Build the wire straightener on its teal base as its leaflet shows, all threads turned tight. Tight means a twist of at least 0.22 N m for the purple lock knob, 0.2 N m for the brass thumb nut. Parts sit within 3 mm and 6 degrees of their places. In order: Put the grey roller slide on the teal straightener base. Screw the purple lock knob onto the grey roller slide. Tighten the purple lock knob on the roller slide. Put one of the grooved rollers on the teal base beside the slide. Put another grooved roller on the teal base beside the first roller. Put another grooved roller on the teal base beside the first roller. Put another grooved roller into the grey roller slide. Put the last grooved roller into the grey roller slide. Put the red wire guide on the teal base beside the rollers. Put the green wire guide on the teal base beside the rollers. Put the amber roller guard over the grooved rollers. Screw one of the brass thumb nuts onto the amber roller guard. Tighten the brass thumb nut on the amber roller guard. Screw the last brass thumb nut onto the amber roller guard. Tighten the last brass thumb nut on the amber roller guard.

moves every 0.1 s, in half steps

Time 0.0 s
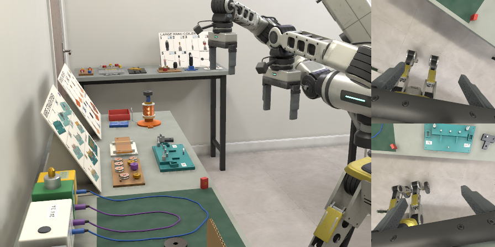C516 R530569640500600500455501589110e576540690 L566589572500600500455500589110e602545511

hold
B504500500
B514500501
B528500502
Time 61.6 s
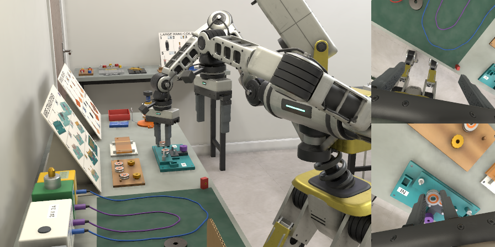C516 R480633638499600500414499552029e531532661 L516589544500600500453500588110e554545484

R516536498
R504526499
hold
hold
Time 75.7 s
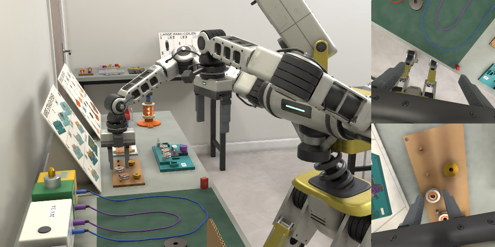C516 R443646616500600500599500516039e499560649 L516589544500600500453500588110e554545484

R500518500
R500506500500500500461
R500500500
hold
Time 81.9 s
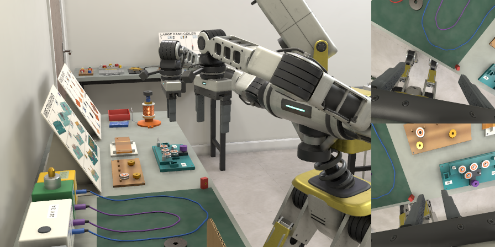C516 R488601609500600501483499599034e516571671 L516589544500600500453500588110e554545484

R499488476
hold
hold
hold
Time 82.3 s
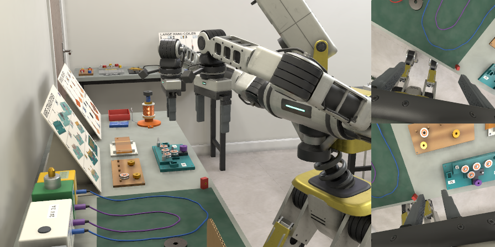C516 R488600607500600500483500599034e514568669 L516589544500600500453500588110e554545484

B501500497
B504500487
B509500473
B513499458
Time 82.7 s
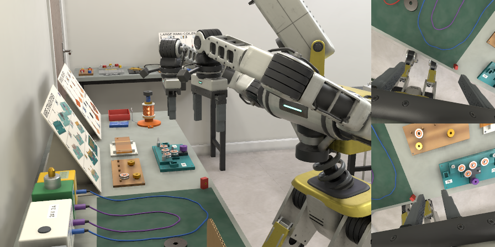C516 R488600611500600500489500599034e517568672 L513589547500600500457500590110e550545484

R500502503 L498500501 B517499446
L500500503 B520499436
B522499430
B524499426
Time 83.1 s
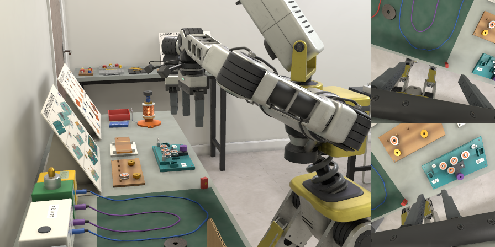C516 R490600629500600500508500600034e529569682 L502589560500600500476500597110e528545492

B524498425
B523498427
B521498433
B518499441
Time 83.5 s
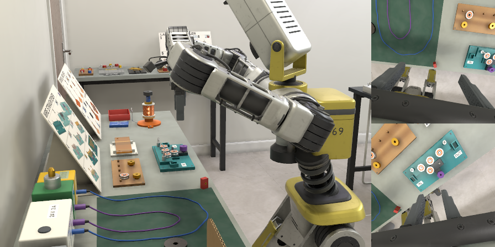C516 R496600646500600500529500596034e546569690 L494589577500600500496500600110e503545505

B515500452
B511500465
B507500479
R499498498
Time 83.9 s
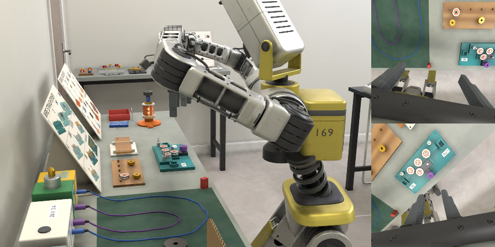C516 R500600654500600500537500593034e555569693 L491589585500600500506500600110e492545513

L500500497
hold
hold
hold
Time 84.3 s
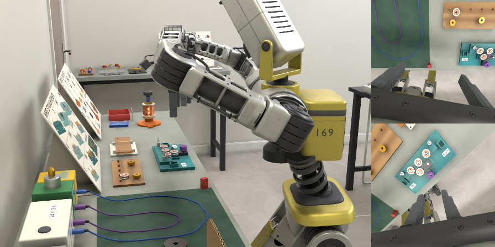C516 R500600653500600500537500593034e555568693 L491589584500600500505500600110e492545513

L496498478500494500500
L493494453500486500500
L487488425500478500500
L483486406500472500500
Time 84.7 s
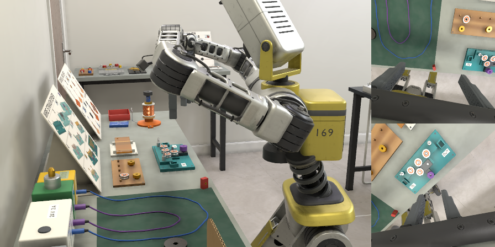C516 R500600653500600500537500593034e555568693 L489587573500600500493500600110e492545504

L482484394500468500500
L481484390500466500500e524500398
L481484390500466500500e532502402
L482486391499468498500e536508407
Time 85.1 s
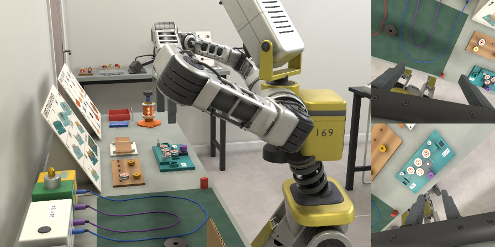C516 R500600653500600500537500593034e555569693 L485584549500600501469499595110e497546482

L482486391499468498500e538512413
L481484390497468500500e544512418
L481484390498468501500e556502424
L482486391500468500500e558504430
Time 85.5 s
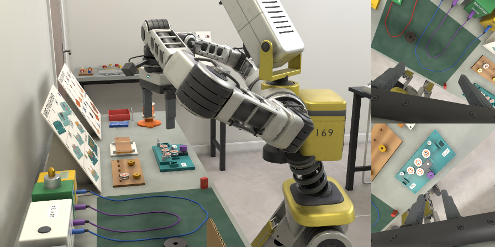C516 R500600653500600500537500593034e555569693 L482581526500600500447499585110e507548464

L482484391500466500500e558506437
L481484390497466500500e557508446
L481484390497468500500e556506454
L481484390500468500500e553504461
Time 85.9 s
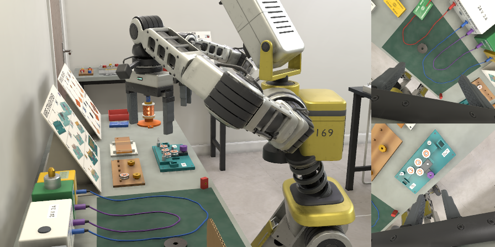C516 R500600653500600500537500593034e555569693 L478577502500600500428500570110e520549452

L482484391500468500500e552502466
L480486393498466501500e547498476
L479484391498466501500e537502480
L481484390498468501500e525506484
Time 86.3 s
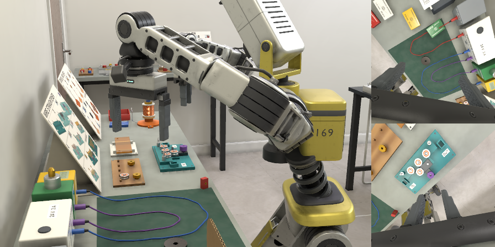C516 R500600653500600500537500593034e555569693 L475574482500600501415500552110e530550446

L481486390499468498500e523500491
L479484391497468500500e520488497
L479482391498466501500e514482502
L481484390498466501500e508482507
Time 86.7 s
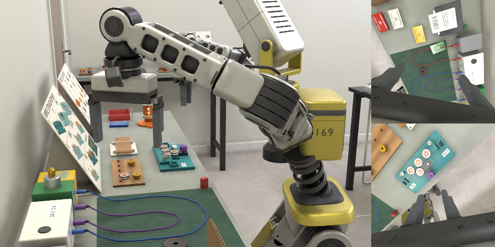C516 R500600653500600500537500593034e555568693 L471571456500600501404500527110e534549445

L480486393498468501500e494482512
L481484400497470500500e485482516
L483486420497476500500
L488490444497484500500
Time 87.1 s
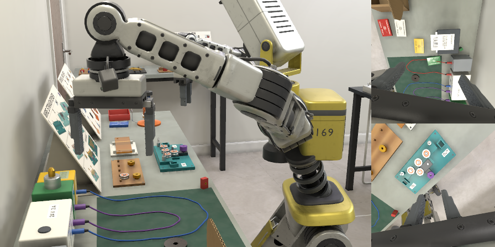C516 R500600653500600500537500593034e555568693 L468569438500600501400500509110e532545448

L491494472496492501500
L496498491
L498500501498500501500
hold
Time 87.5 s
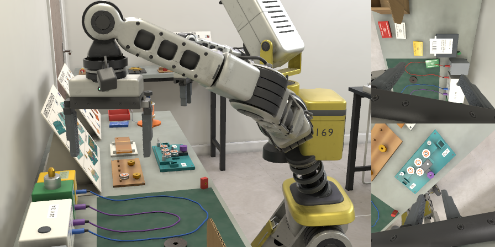C516 R500600653500600500537500593034e555568693 L467568434500600500400500506110e530545449

B500500499
B502500489
B504500472
L497500502 B506500458
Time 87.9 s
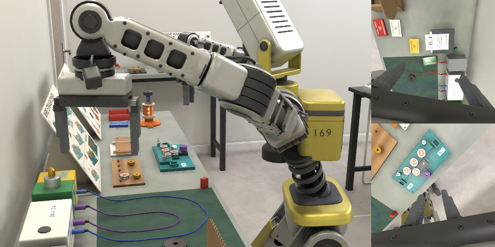C516 R502600656500600500540500591034e559568693 L462568438500600500400500509110e525545450

B507500455
R501500502 B506500465
B503500483
R500500497 L502500496
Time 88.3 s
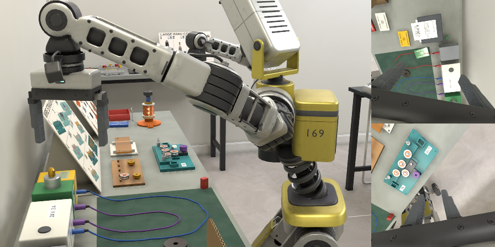C516 R510600663500600500550500587034e570569694 L447568451500600500402500519110e512545456

hold
R500500500
hold
hold
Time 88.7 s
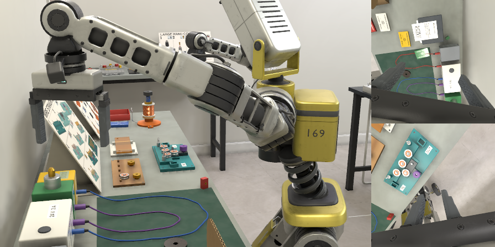C516 R509600663500600500549500587034e570568694 L448568450500600500402500519110e512545456

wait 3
R501500504500502500500
R502502506498504501500
R503502510497508502500
R504502512496510501500
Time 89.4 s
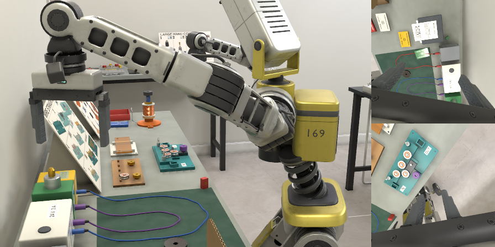C516 R510600664499600499552502585034e571570694 L448568450500600500402500519110e512545456

R505504516494512502500
R506506518492514503500
R504508519492516503500
R504510519491518502500
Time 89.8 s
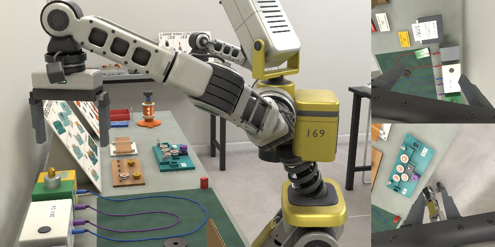C516 R511601667497600494559506581034e575573695 L448568450500600500402500519110e512545456

R505512521488518504500
R505516521485518503500
R503520518485520503500e520536497 Le500500500
R499522513482520503500e514544495
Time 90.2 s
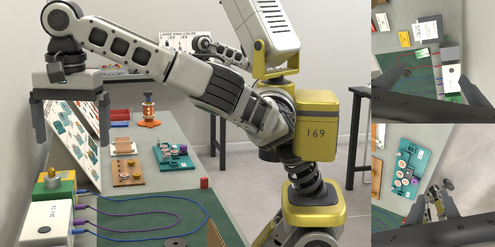C516 R512604671494599486569514571034e579579694 L448568450500600500402500519110e512545456

R494526509479520505500e512556496
R492532506476520505500e508560494
R489534498475516503500e497560492
R481532491475514503500e491560492
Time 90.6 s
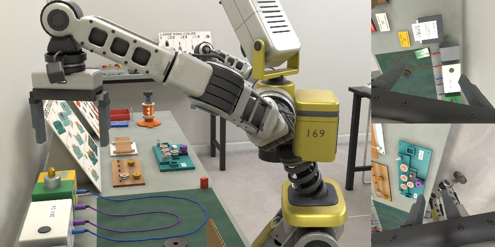C516 R511610673488595472578526557034e581591693 L448568450500600500402500519110e512545456

R474534482475510503500e480560490
R467534472474508502500e473564487
R457532462472504503500e462562486
R450528452474500502500e451558484
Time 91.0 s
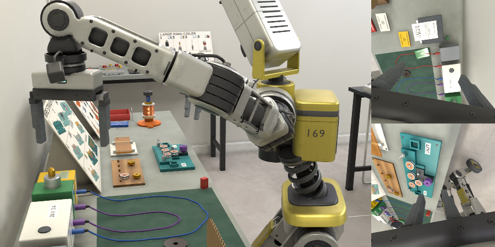C516 R503618667484587453581539545034e575604691 L448568450500600500402500519110e512545456

R446522443476496501500e441554481
R440516432477492502500e432548478
R437510422478488501500e422540475
R436506413482486499500e417528475
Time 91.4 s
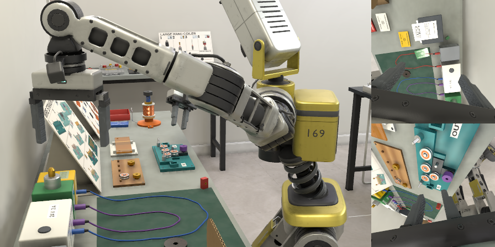C516 R491622652488577437578547542034e561614686 L448568450500600500402500519110e512545456

R436500406486484498500e414514474
R438498402490484497500e411502474
R443496403495484494500e414492474
R450498405498484494500e418482473
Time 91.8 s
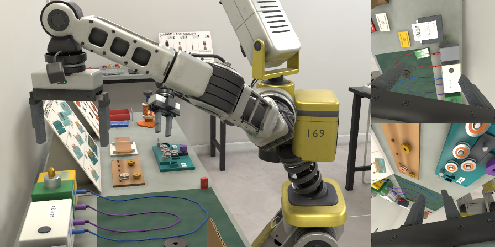C516 R478621632499573431574547548034e541615680 L448568450500600500402500519110e512545456

R456498410502484493500e423474473
R461500414508486494500e425466473
R466500421511488494500e431460474
R471502427514490495500e435452473
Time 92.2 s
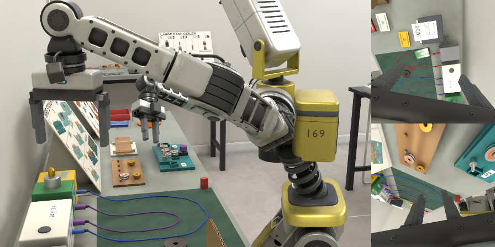C516 R469621613510576436570540559034e525608674 L448568450500600500402500519110e512545456

R474504435518490497500e441450471
R476506443522492499500e445448469
R477508452524494499500e450444470
R477508462526496501500e455440469
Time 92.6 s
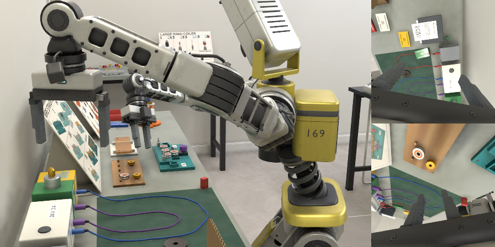C516 R464623600516585449567529569034e513597667 L448568450500600500402500519110e512545456

R477508472526498501500e463442470
R477508482525500504500e471442474
R476506491526502505500e477444475
R475502496528504507500e477444472
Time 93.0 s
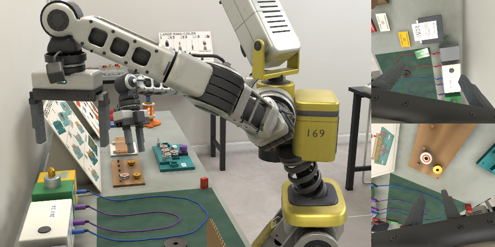C516 R459624596514593467566516573034e506585661 L448568450500600500402500519110e512545456

R475502503525504507500e484446475
R476500508523504508500e489448478
R477496512522504509500e488454477
R478496514520504507500e491460477
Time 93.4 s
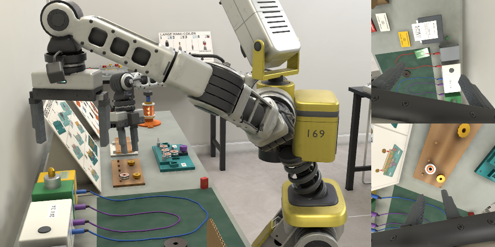C516 R455624597509598482567508574034e503574655 L448568450500600500402500519110e512545456

R479496515518504507500e493466480
R482494516516504508500e497470485
R483492515515504507500e497474485
R487494512511504504500e499478488
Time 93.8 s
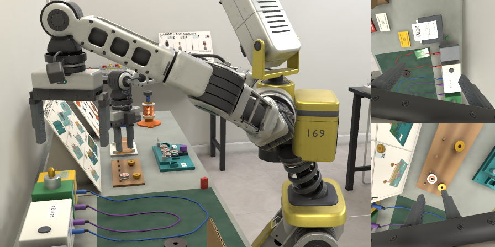C516 R450623600502600496569501572034e502567652 L448568450500600500402500519110e512545456

R489496508508502504500e500480490
R493496508505502504500
hold
hold
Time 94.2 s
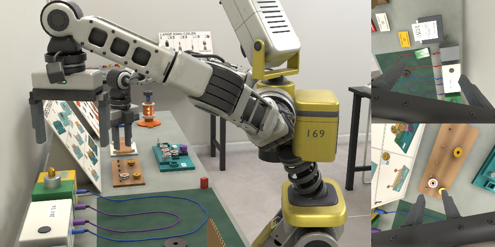C516 R449622602500600500571500571034e502564650 L448568450500600500402500519110e512545456

hold
R500520500500500500505
R500542500
R498562501
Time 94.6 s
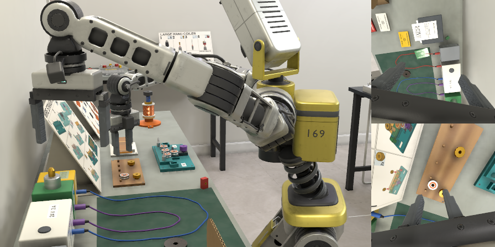C516 R448628602500600500571500571039e502566651 L448568450500600500402500519110e512545456

R499570498
R500564500
R500548500
R500526500
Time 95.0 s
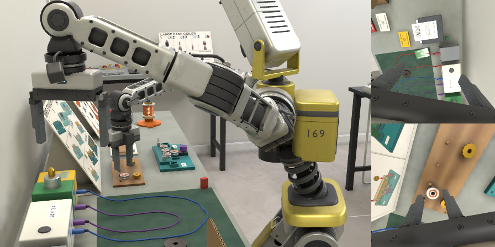C516 R448640602500600500571500571039e501573650 L448568450500600500402500519110e512545456

hold
hold
hold
R500500497500510500500
R502502496500522500500
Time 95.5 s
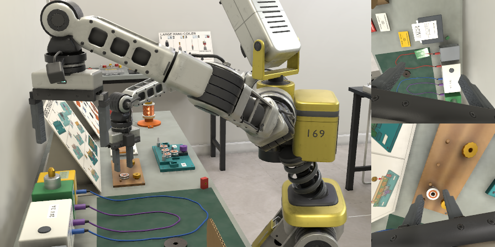C516 R448640601500600500572500569039e501573650 L448568450500600500402500519110e512545456

R504510495500524500500
R504522495502520499500
R502532496502512499500
R499532498
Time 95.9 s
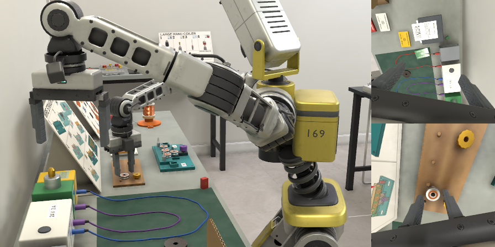C516 R449644600500600500581499558039e500575649 L448568450500600500402500519110e512545456

R498520501
R500508500498500501461
hold
R501498502500500500500
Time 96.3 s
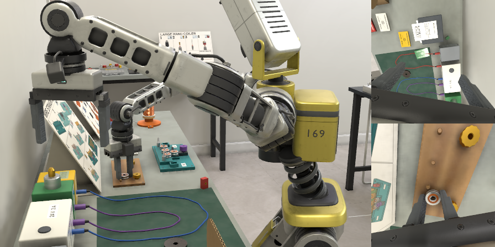C516 R449647600500600500582500558029e500577649 L448568450500600500402500519110e512545456

hold
R500496500
R500478500
R501456502
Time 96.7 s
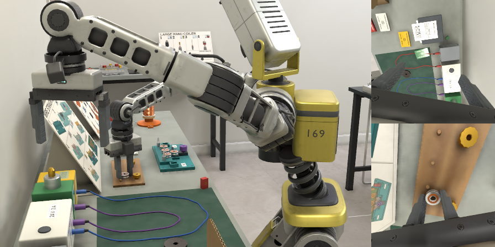C516 R449645601500600500582500558029e500576650 L448568450500600500402500519110e512545456

R508434511500498500500
R519424526500492500500
R535440551500472500500
R552468574500452500500
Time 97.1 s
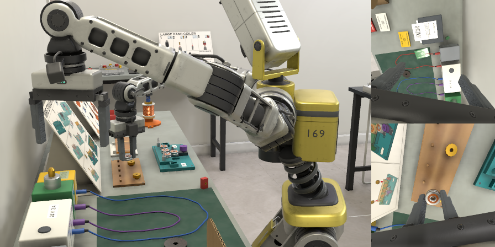C516 R453632606499600500576500565029e505569657 L448568450500600500402500519110e512545456

R560490588502444499500e562488584
R561498589500444497500
R562500588500446497500
R562500588500448500500
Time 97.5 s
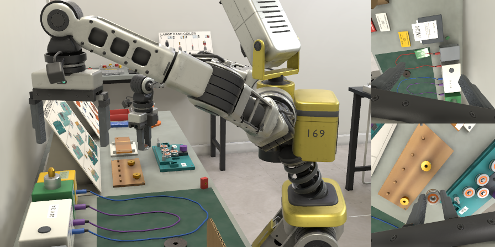C516 R466630625500600500544500590029e519568674 L448568450500600500402500519110e512545456

R562500588500448500500
R562502588502446499500
R560504585502442499500
R557508580502440499500
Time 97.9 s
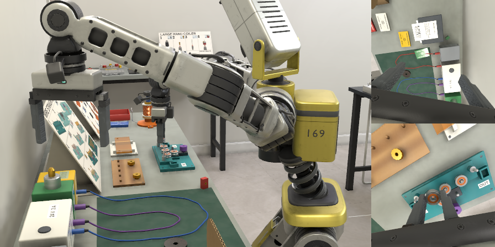C516 R477630642499600500511500599029e537571687 L448568450500600500402500519110e512545456

R547512567500456497500e571508529
R536518553500478497500
R521528529500492500500
R509538513
